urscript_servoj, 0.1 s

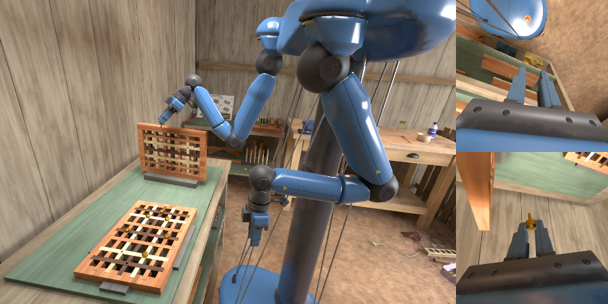R joints 18 12 134 18 -108 -19, 531 -290 1193, 65 10 -76, -21 98 -5, 16. L joints -10 -42 138 0 -96 9, 183 198 942, 0 0 -100, 0 100 0, 24. Torso joints 801. Base. Camera 361 742 1472, -13 -91 -38, -99 11 6
servoj([0.3058, 0.2178, 2.3344, 0.3071, -1.8777, -0.3352]) # right
rq_move(211) # right
servoj([-0.1662, -0.7359, 2.4051, 0.0019, -1.6669, 0.1656]) # left
rq_move(190) # left
set_torso([0.801])
set_base([0.000, 0.000, 0.0000])

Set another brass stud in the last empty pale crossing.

servoj([0.1612, 0.1715, 2.3245, 0.2264, -1.8234, -0.2837]) # right
rq_move(254) # right
set_base([0.000, 0.000, 0.0001])
